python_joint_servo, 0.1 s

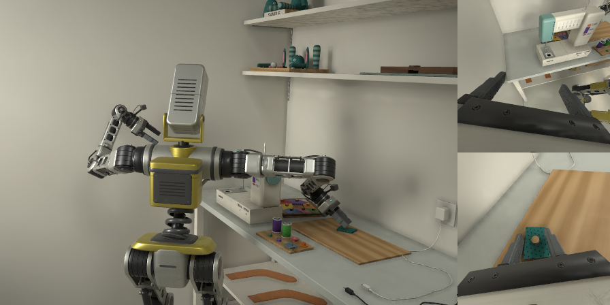R joints 70 98 -97 109 -138 96 131, 227 -639 41, -27 -74 -62, -94 35 0, 43. L joints 62 44 -12 90 -80 100 -46, 489 238 317, 28 -77 -57, -96 -18 -23, 110. Torso joints 321. Base. Camera -1688 -405 646, 98 13 -17, 14 -99 3
right.servo_j([1.220, 1.711, -1.694, 1.898, -2.417, 1.673, 2.279])
right.gripper.move(0.043)
left.servo_j([1.088, 0.769, -0.203, 1.572, -1.399, 1.753, -0.809])
left.gripper.move(0.110)
torso.move(0.321)
base.move(0.000, 0.000, 0.000)

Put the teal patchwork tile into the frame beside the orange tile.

right.servo_j([1.207, 1.706, -1.706, 1.887, -2.418, 1.645, 2.284])
